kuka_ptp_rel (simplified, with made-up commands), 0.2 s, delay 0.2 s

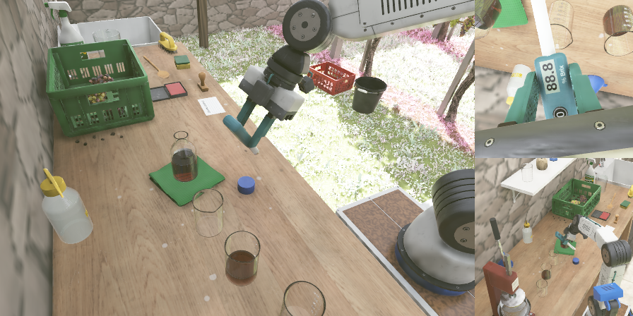R joints 44 -10 122 23 47 -80, 614 -305 1135, 47 -6 -88, -34 91 -24, 35. Camera 841 134 1486, -33 -69 -64, -91 42 2

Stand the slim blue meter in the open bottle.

PTP_REL {A1 4.04, A2 4.65, A3 -3.29, A4 13.29, A5 -0.34, A6 -5.40}
GRIP(1.1)
